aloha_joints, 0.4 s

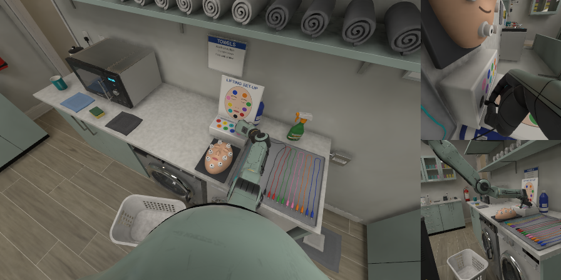R joints 19 33 47 63 -42 -141, 843 -131 98, 78 -27 -57, 36 93 4, 0, tips 21 43 129, 24 66 132, 8 54 76, -14 52 67. Torso joints 837. Base. Camera 102 9 910, 60 7 -79, 11 -99 0
[0.329, 0.575, 0.829, 1.093, -0.736, -2.465, 0.00, 0.021, 0.043, 0.129, 0.024, 0.066, 0.132, 0.008, 0.054, 0.076, -0.014, 0.052, 0.067, 0.837, 0.000, 0.000, 0.000]

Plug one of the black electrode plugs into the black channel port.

[0.331, 0.578, 0.768, 1.136, -0.719, -2.527, 0.00, 0.025, 0.065, 0.114, 0.029, 0.043, 0.115, 0.008, 0.054, 0.076, -0.014, 0.051, 0.068, 0.836, 0.000, 0.000, 0.000]
